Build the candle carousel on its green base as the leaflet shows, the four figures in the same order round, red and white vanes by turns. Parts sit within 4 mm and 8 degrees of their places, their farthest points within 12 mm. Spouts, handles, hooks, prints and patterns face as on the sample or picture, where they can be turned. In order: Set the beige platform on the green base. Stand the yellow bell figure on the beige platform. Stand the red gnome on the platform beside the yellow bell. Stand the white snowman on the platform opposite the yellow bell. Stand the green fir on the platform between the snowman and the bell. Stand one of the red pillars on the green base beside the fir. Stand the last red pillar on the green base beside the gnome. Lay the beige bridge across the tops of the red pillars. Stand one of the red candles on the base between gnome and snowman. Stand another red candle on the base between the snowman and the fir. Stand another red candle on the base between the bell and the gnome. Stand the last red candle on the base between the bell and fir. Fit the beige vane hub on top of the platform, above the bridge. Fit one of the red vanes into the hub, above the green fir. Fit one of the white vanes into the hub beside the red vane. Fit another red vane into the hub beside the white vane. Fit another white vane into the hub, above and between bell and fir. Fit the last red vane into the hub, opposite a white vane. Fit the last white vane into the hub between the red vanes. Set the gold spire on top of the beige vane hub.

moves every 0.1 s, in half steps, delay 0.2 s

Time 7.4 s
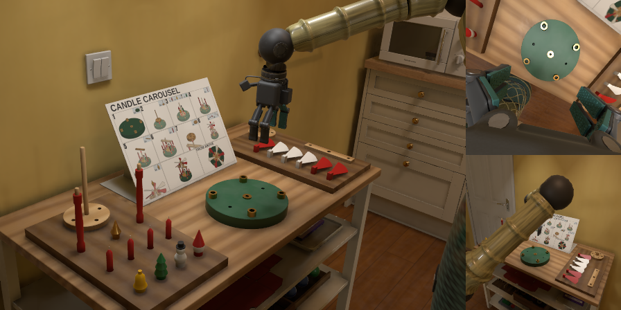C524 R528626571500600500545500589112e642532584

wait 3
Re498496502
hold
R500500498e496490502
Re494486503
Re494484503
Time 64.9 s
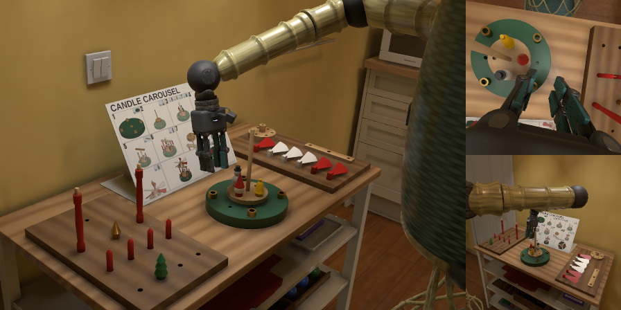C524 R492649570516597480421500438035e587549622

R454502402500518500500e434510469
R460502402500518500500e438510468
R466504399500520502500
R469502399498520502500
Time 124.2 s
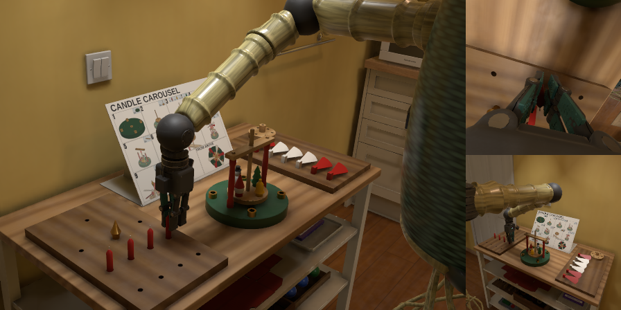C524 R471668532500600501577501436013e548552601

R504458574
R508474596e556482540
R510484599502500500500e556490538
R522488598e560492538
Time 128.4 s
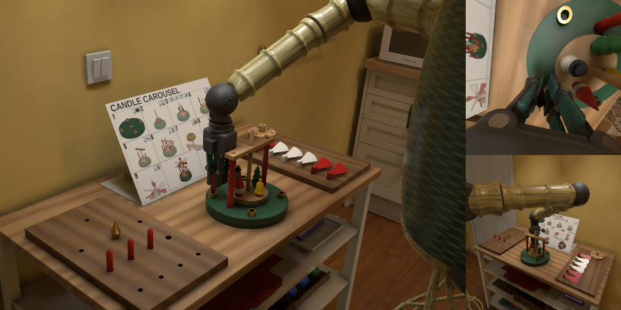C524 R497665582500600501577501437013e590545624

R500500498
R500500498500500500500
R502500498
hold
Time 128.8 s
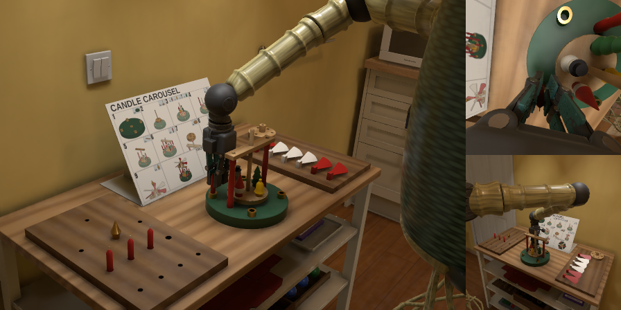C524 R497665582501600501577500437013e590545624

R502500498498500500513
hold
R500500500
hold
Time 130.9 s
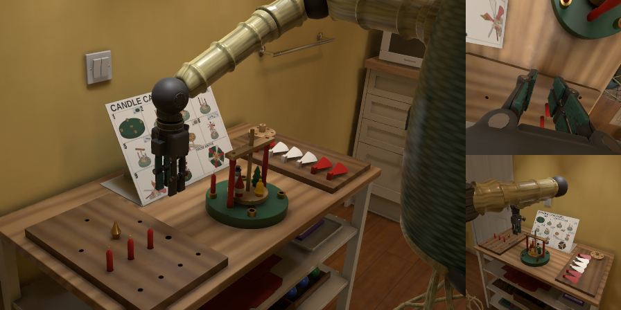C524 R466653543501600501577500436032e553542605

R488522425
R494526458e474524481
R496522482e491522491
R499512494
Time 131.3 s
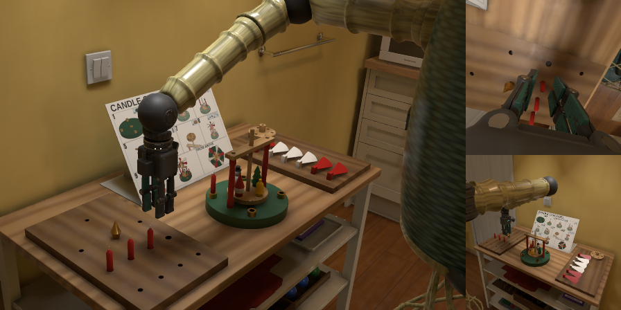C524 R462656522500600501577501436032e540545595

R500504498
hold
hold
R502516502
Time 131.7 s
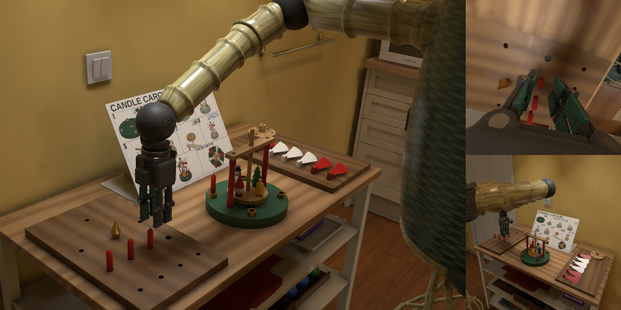C524 R461659520499600501577501436032e539548593

R502532504
R502546502500498500500
R500552500
R500544500
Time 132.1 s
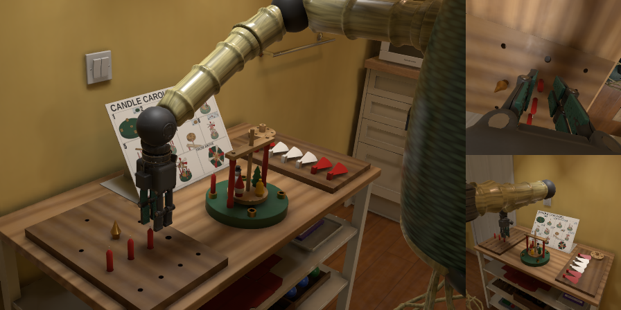C524 R462663520500600500577501436032e539550593

R500526500
R500510500
hold
hold
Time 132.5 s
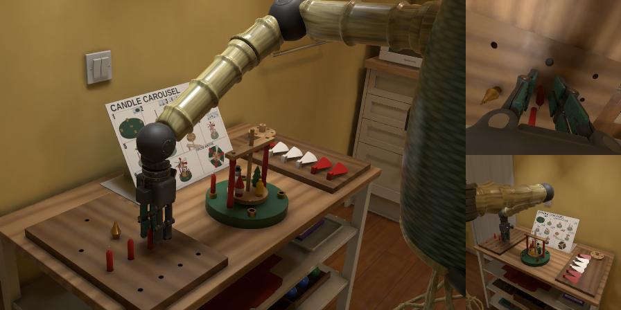C524 R461672520500600500577501436032e538555591

R500500500500500500468
hold
hold
hold
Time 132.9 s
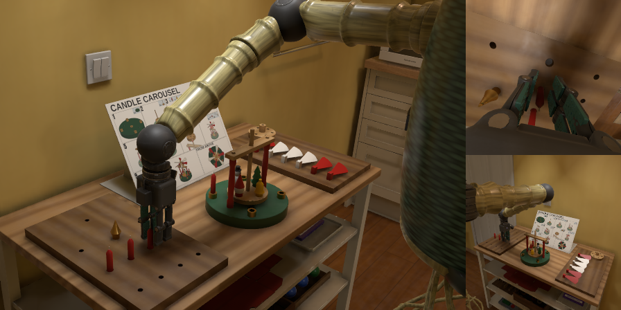C524 R462672520500600500577501436022e538555591

R500500498
hold
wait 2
R500486500
R500470500
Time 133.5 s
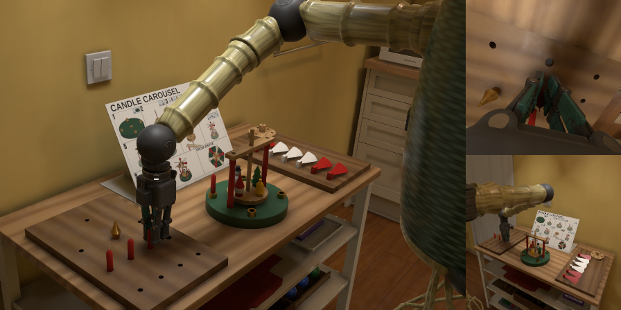C524 R461672520500600500577501436013e538555591

R500450504
R503440514
R507448548e531470531
R511466583e551480547
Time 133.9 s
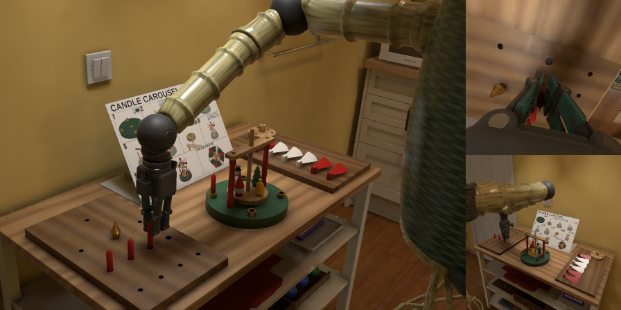C524 R462665521499600501577501436013e538551593

R513480603e559486550
R515490605e557490546
R513490605502500500500e554488541
R519496603e554494541
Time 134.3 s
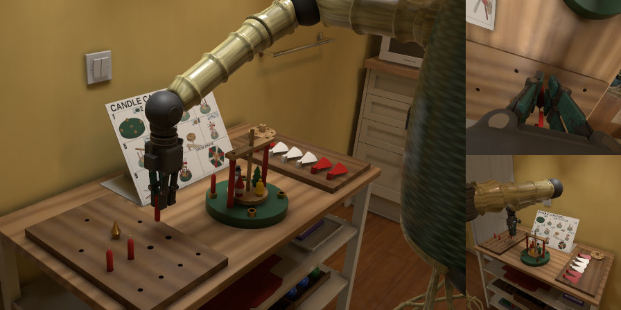C524 R464657539499600500577501436013e548546602

R523488604e562486540
R534496601e564494540
R542494598502500500500e568494539
R550496593
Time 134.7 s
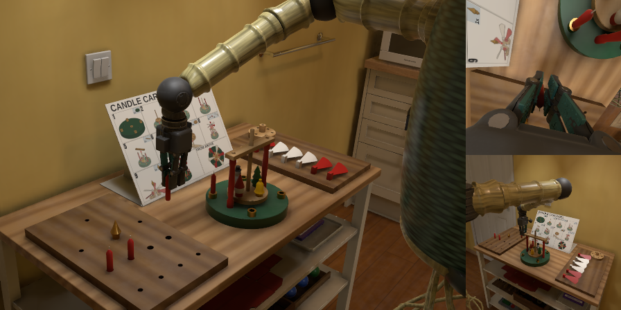C524 R469656562500600501577501437013e561544611

R559494586
R568492579
R576492571
R581494566
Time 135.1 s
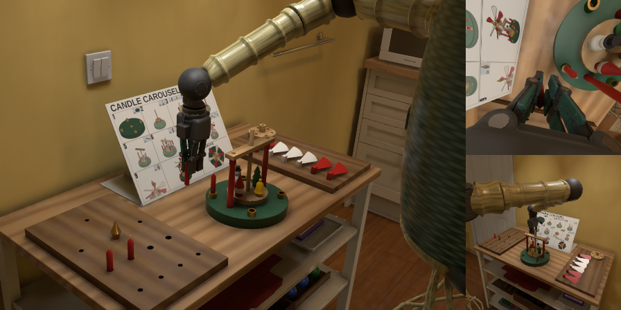C524 R481655582500600501577501437013e578542619

R587496559e597498528
R588494555e599500524
R590498553e599500520
R588502553502500498500e594504514
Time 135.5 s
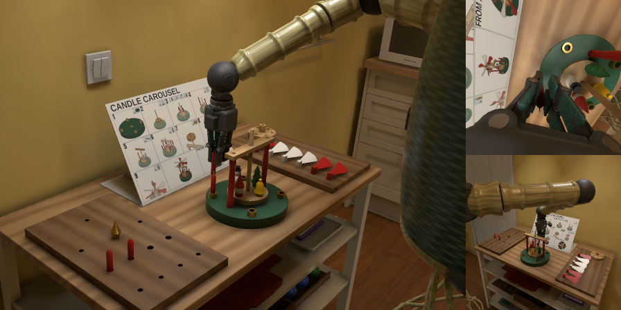C524 R499654597499600501577501437013e598540626

R573512545e577504510
R556520532
R528518517
R511522505
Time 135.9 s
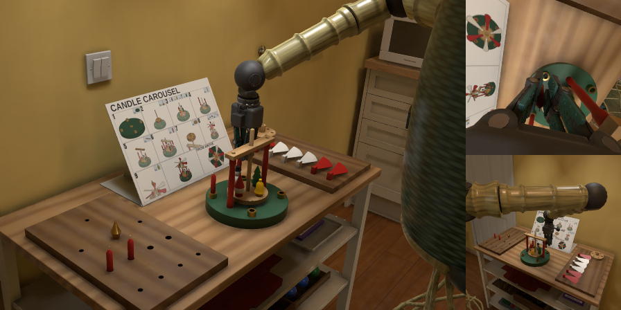C524 R517655607500600502577501437013e618541629

R500514500
R498506498
R500502498
hold
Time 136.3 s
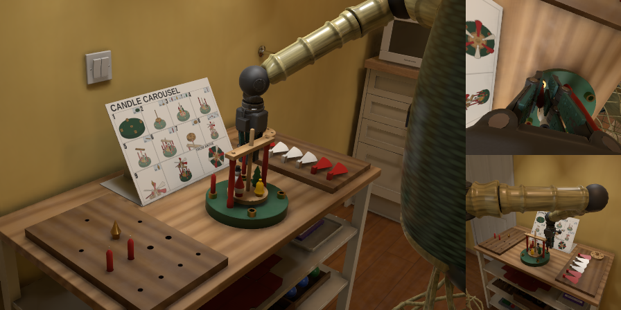C524 R519659609501600502577501437013e621542630

hold
R498498498
hold
hold
hold
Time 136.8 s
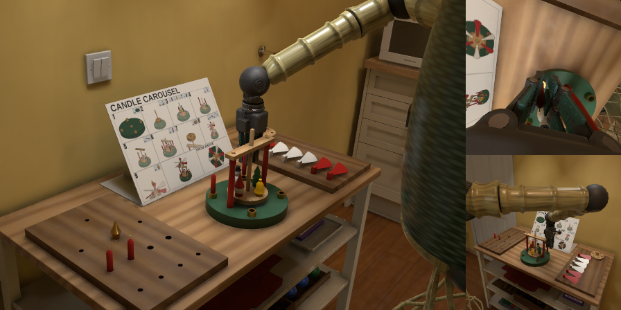C524 R519660609500600502577501437013e621542630

R500504498498500500500
R498510496496500500500
R500512498
R502510500
R502510498
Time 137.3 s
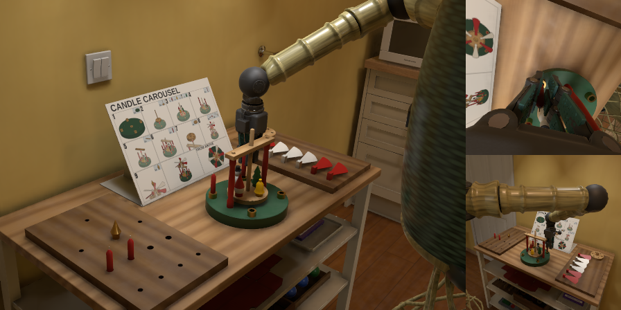C524 R519661609500600501577500437013e620543630

R500510498
hold
hold
hold
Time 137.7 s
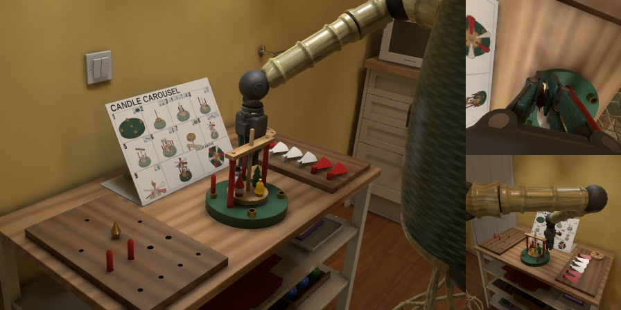C524 R519663609500600500577500437013e620543629

R500510498
R498518498
R498522498
R500524498
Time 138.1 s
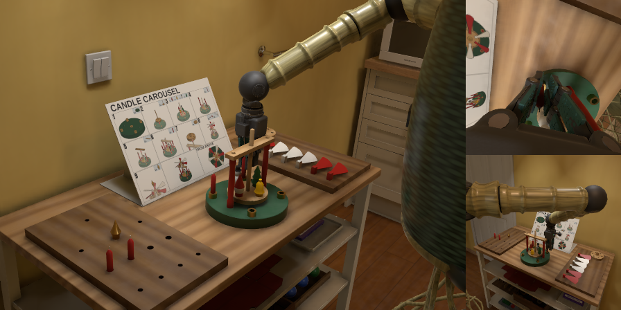C524 R519664609500600500577500437013e619544629

hold
hold
R500510500
R500502500
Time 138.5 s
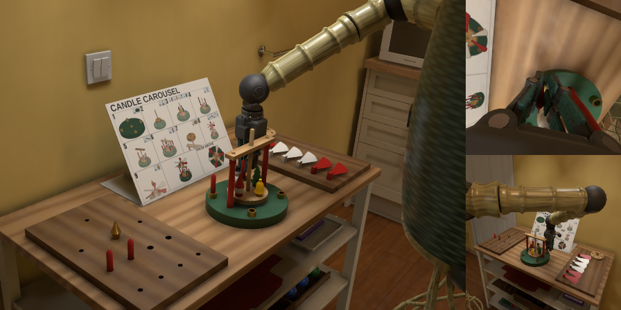C524 R519665608499600500577501437013e619544629

hold
hold
R504502502
R504502504
hold
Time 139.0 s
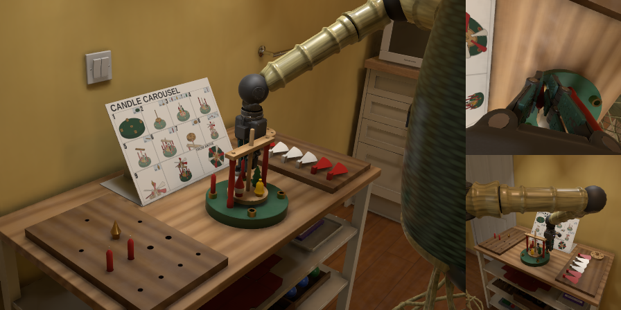C524 R519665608500600500577500437013e619544629

R504502504
hold
hold
R502502502500500498513
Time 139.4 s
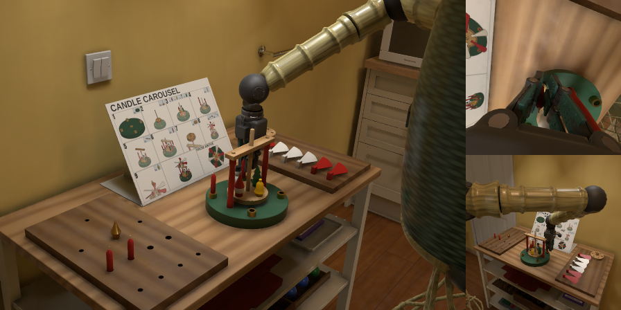C524 R519665609500600500577500437013e619544629

hold
hold
R500498500502500500500
hold
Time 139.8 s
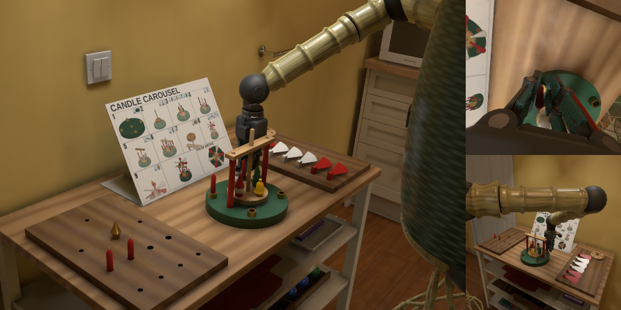C524 R520666609500600499577499437026e619544629

R500498496
hold
hold
hold
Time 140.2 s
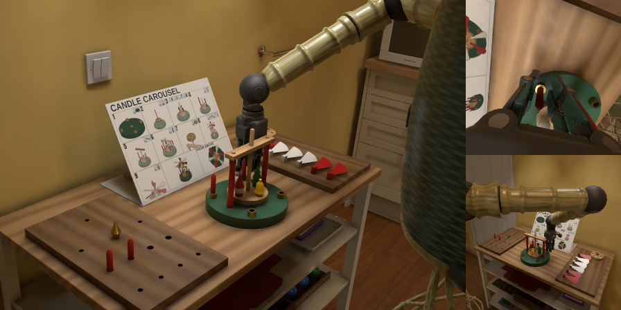C524 R520666609500600500577500437026e619544629

R500484500500500500506
R500464498
R498436496
R491418489
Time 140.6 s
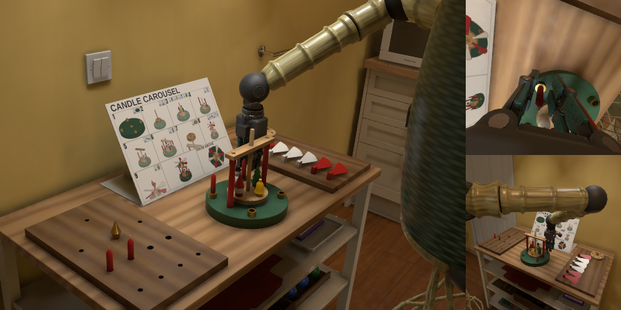C524 R520663609500600500577500437032e620544629

R468428467e490482499
R444452443
R427476431
R422488426
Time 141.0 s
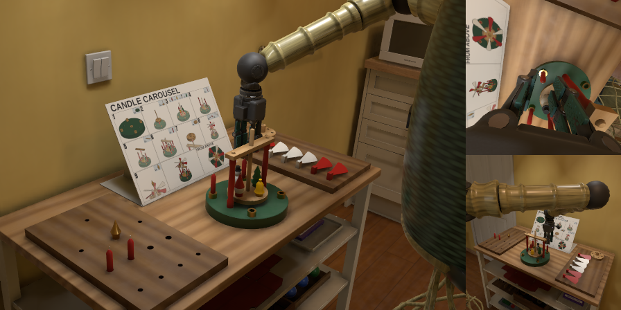C524 R515649604500600500577500437032e622539630

R426500423
R428504423e405502480
R428506421e407506475
R430508421e411510473
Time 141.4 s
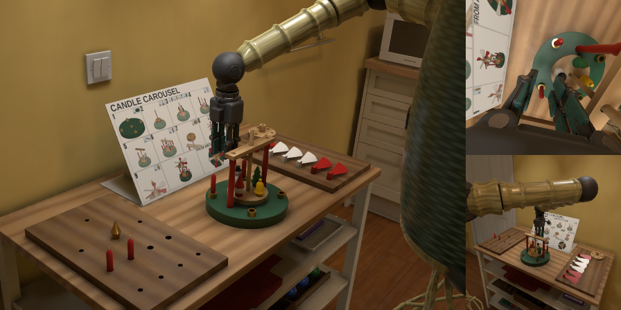C524 R499647588500600500577500437032e602537627

R431508419
R435506414
R441508412
R443508411
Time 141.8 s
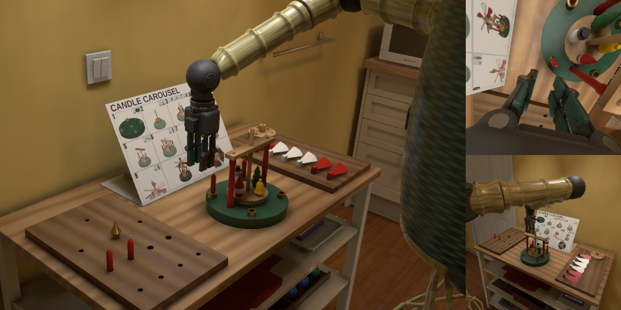C524 R483648571500600500577500437032e582538621

R447508411e425514459
R450506409e425516455
R454506406e429514455
R456506406
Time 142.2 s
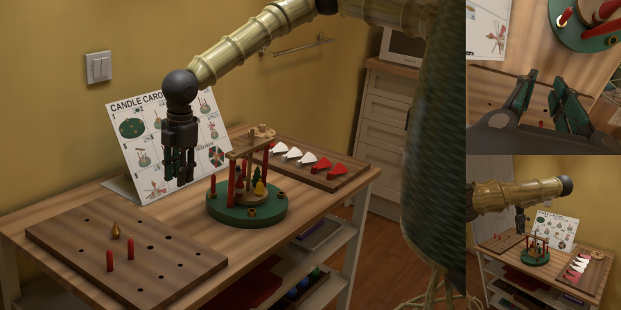C524 R471651552500600500577500437032e563540612

R462512401
R460508402500500502500
R462512403
R462514407
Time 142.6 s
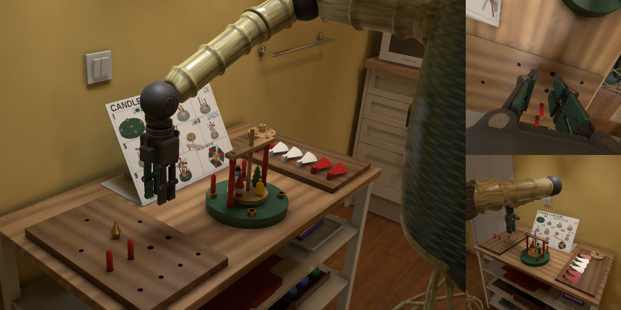C524 R461652531500600500577500437032e547543600

R468518421
R476522438e464526459
R486524463
R494520484
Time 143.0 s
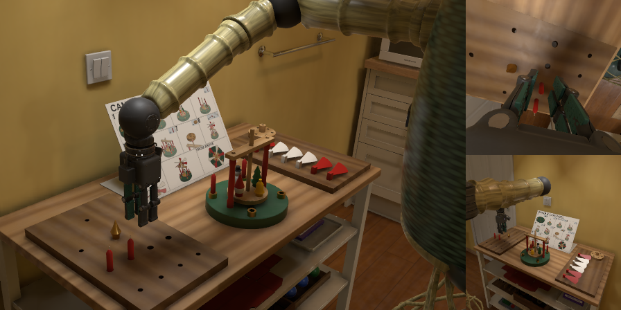C524 R453656512500600500577500437032e533546587

R498508496
hold
hold
hold
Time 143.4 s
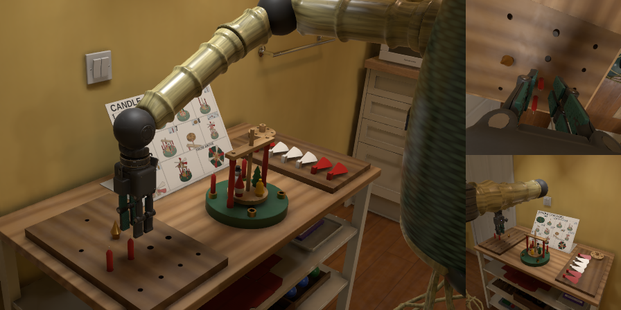C524 R452659508500600500577500437032e530550583

hold
R500500502
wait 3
R502516500
R502534502
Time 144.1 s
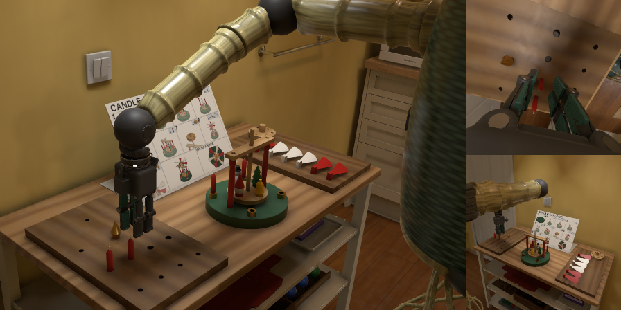C524 R452659509499600500577501437032e530550583

R500548502
R498552500500502500500
R500542500
R502526498
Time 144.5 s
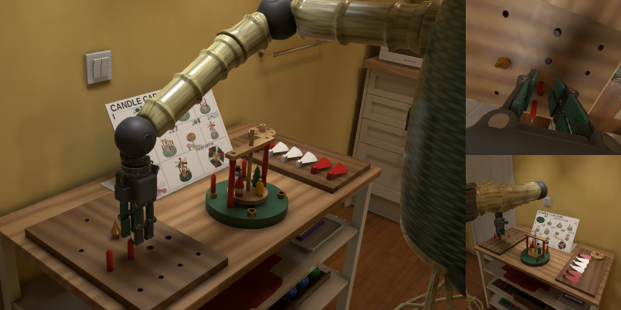C524 R452666509500600500577500437032e529553582

R500512498
hold
hold
hold
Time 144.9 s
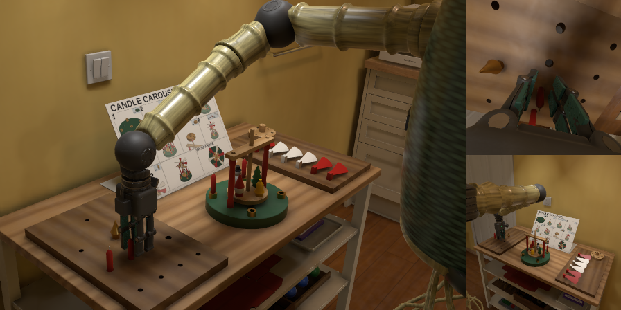C524 R452673509500600500577500436032e529557581

R502498500502500500468
hold
hold
hold
hold
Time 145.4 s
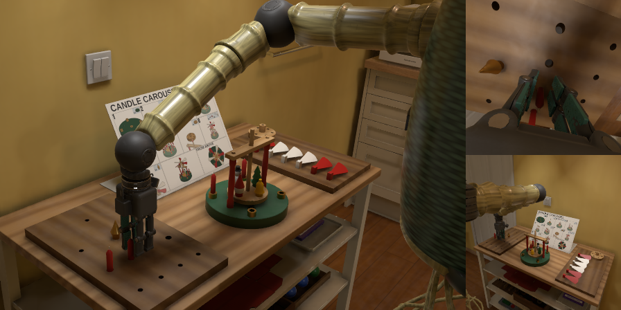C524 R452672509500600501577501436020e528557581

hold
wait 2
R500486500
R500470500
R502450502
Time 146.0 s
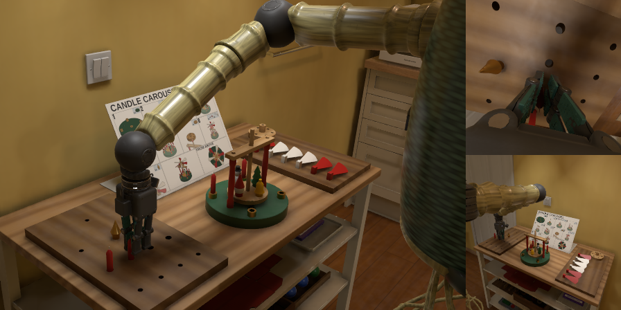C524 R452672509500600501577501436013e528557581

R515440505
R548446515
R581464528e552474559
R598478536
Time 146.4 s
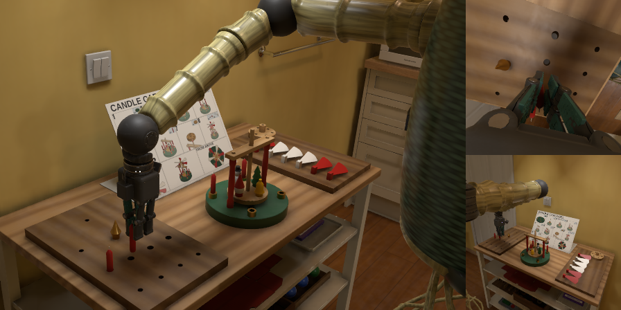C524 R454661510499600501577501436013e530550584

R602488538
R600492538
R599494542
R598494552
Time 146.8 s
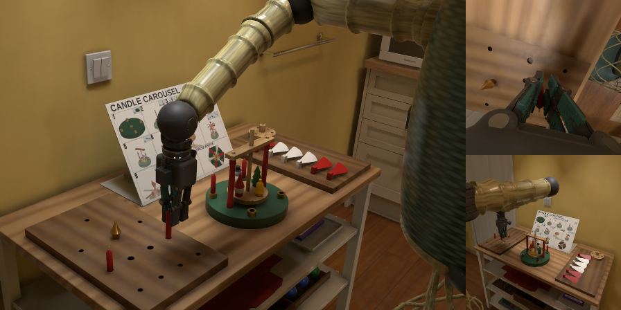C524 R476657518499600501577501436013e543545597

R594494559502500498500e582492558
R587494565
R582496570
R576494575
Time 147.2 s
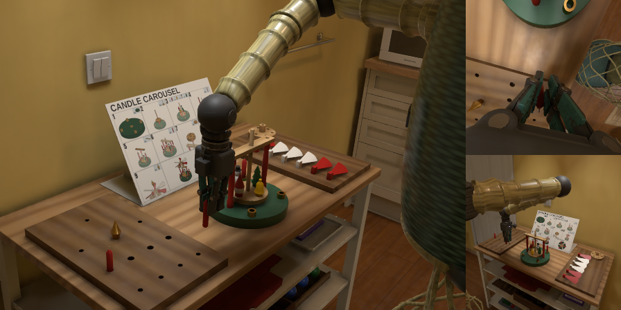C524 R496655529499600501577502436013e560541610

R572492579e603486546
R569496581e605494540
R564500580502500498500e602500534
R553508569
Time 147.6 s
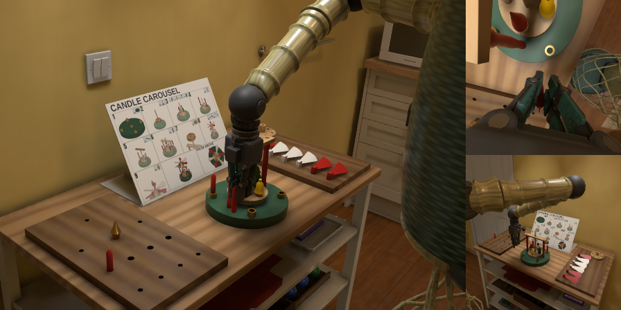C524 R513654546499600501577501436013e582538621

R542516552
R523522528
R507522509
R500516500
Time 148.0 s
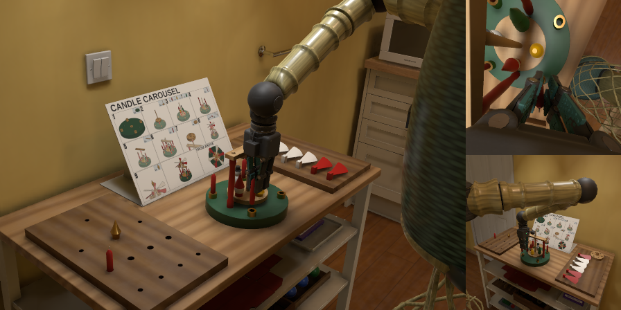C524 R524656560500600502577501436013e601538627

R498508498
R500502498
hold
R500500498
